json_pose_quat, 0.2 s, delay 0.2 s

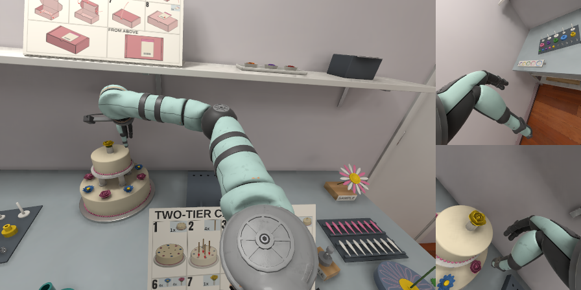R 594 -498 283, 5 -4 -100, 61 -79 6, 47, tips 12 9 105, 20 69 106, 6 69 106. L 407 365 506, 0 0 -100, -100 0 0, 81, tips 13 10 103, 18 -89 104, 3 -90 105. Base. Head -66 27. Camera 78 -84 613, 32 -81 -48, -91 -41 8
{"right": {"position": [0.594, -0.498, 0.283], "rotation": [0.027, 0.946, 0.323, 0.015], "gripper": 0.047, "thumb": [0.012, 0.009, 0.105], "index": [0.020, 0.069, 0.106], "middle": [0.006, 0.069, 0.106]}, "left": {"position": [0.407, 0.365, 0.506], "rotation": [0.001, -0.707, 0.707, 0.000], "gripper": 0.081, "thumb": [0.013, 0.010, 0.103], "index": [0.018, -0.089, 0.104], "middle": [0.003, -0.090, 0.105]}, "base": [0.000, 0.000, 0.000], "head": [-1.149, 0.468]}

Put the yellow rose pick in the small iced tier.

{"right": {"position": [0.529, -0.567, 0.276], "rotation": [0.043, 0.912, 0.408, 0.023], "gripper": 0.048, "thumb": [0.013, 0.009, 0.105]}, "left": {"position": [0.408, 0.364, 0.507], "rotation": [0.002, -0.707, 0.707, 0.000]}, "head": [-1.148, 0.468]}
